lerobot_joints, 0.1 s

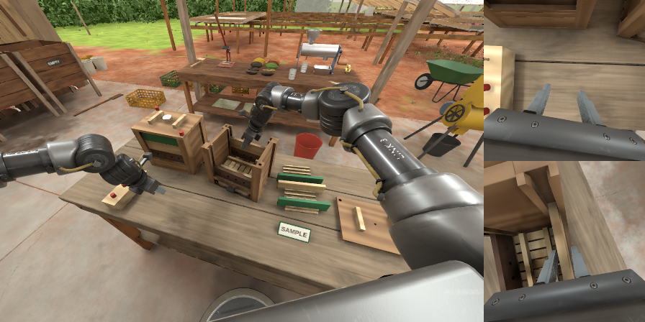R joints 95 14 -112 54 -53 19 -94, 727 -141 979, 23 29 -93, 79 -61 1, 26. L joints 94 40 -111 104 -56 -15 -67, 577 258 928, 33 -12 -94, -59 -80 -11, 52. Torso joints 781. Base. Head -11 45. Camera 130 -15 1479, 69 -13 -71, -18 -98 0
{"right_j1.pos": 95.1, "right_j2.pos": 13.7, "right_j3.pos": -112.5, "right_j4.pos": 54.2, "right_j5.pos": -52.5, "right_j6.pos": 18.8, "right_j7.pos": -93.7, "right_grip.pos": 24, "left_j1.pos": 93.8, "left_j2.pos": 40.4, "left_j3.pos": -111.4, "left_j4.pos": 104.2, "left_j5.pos": -55.8, "left_j6.pos": -15.4, "left_j7.pos": -67.1, "left_grip.pos": 47, "t1.pos": 780.8, "forward.pos": 0.0, "left.pos": 0.0, "turn_left.pos": 0.0, "pan.pos": -10.6, "tilt.pos": 45.2}

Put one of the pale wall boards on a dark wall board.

{"right_j1.pos": 95.2, "right_j2.pos": 13.7, "right_j3.pos": -112.5, "right_j4.pos": 54.2, "right_j5.pos": -52.6, "right_j6.pos": 18.8, "right_j7.pos": -93.7, "right_grip.pos": 27, "left_j1.pos": 93.8, "left_j2.pos": 40.4, "left_j3.pos": -111.4, "left_j4.pos": 104.2, "left_j5.pos": -55.8, "left_j6.pos": -15.4, "left_j7.pos": -67.1, "left_grip.pos": 47, "t1.pos": 780.7, "forward.pos": 0.0, "left.pos": 0.0, "turn_left.pos": 0.0, "pan.pos": -10.6, "tilt.pos": 45.2}
